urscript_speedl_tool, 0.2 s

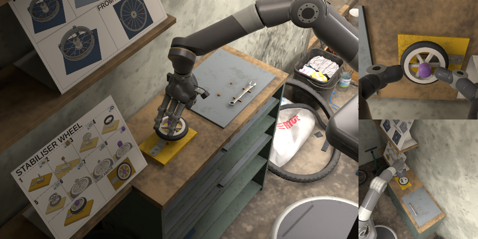R 11 1271 1234, -1 100 0, -61 0 -79, 47, tips 0 -35 161, 30 109 169, 0 35 166, -30 108 169. Camera 1424, 0 73 69, 100 0 0

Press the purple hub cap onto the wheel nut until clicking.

speedl(in_tool([0.176, -0.092, -0.052, 0.00, 0.00, 0.00]), a=5)
rq_move(141)
set_thumb([0.000, -0.027, 0.034])
set_index([0.000, 0.033, -0.028])
set_middle([0.000, 0.013, 0.020])
set_ring([0.000, 0.041, -0.032])
